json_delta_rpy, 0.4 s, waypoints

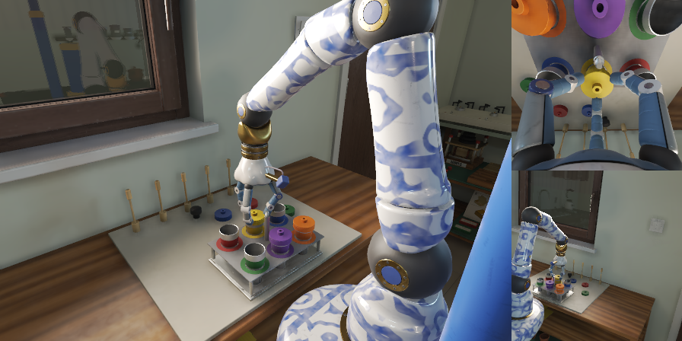R 417 -1 115, -1 2 -100, 48 88 1, 43, tips 0 -29 146, 26 16 146, -25 15 146. Base. Camera -76 410 522, 69 -59 -42, -65 -76 0

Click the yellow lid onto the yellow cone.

{"arm": {"position": {"x": 0.0, "y": 0.1, "z": -7.6}, "grip": 0.20, "thumb": {"thumb_x": 0.0, "thumb_y": 23.9, "thumb_z": -10.5}, "index": {"index_x": -29.3, "index_y": -17.2, "index_z": -16.4}, "middle": {"middle_x": 30.2, "middle_y": -17.8, "middle_z": -18.0}}}
